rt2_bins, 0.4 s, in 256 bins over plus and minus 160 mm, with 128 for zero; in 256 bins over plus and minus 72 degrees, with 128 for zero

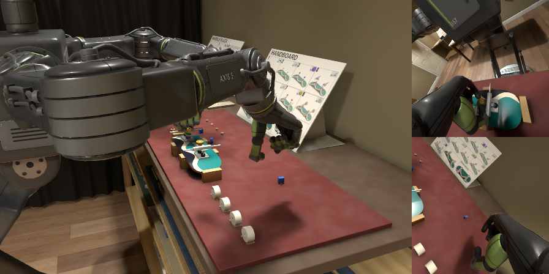R 473 -296 131, -1 0 -100, 94 35 0, 22, tips 17 21 107, 17 72 108, 7 43 74, -10 40 66, -22 39 60. L 404 58 79, 0 0 -100, 86 52 0, 7, tips 19 -32 106, 18 -62 108, 6 -45 63, -10 -42 56, -22 -41 51. Base. Camera 136 -851 425, 31 88 -36, 94 -34 -1

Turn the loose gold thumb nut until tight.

0 128 128 128 128 128 128 197 128 128 128 128 128 128 128 128 128 128 128 128 128 128 128 128 128 128 128 128 130 226 129 135 131 127 121 130 128 128 128 128 128 128 128 128 128 128 128 128
